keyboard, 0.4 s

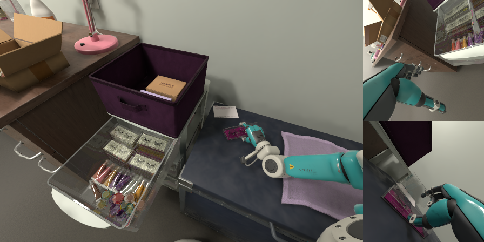R 216 422 321, -16 70 70, -16 -71 68, 24, tips 10 7 82, 10 54 83, 4 29 47, -7 27 42, -14 26 38. L -351 327 20, 0 100 0, 39 0 -92, 63, tips 10 8 81, 14 -69 82, 3 -70 83, -8 -70 80, -19 -69 68. Camera 454, 0 75 66, 100 0 0

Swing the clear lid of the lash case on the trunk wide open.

R> a1 r2 s2 i6 j2 x1 thumb 0 -2 0 index 0 2 0 middle 0 0 2 ring 0 0 2
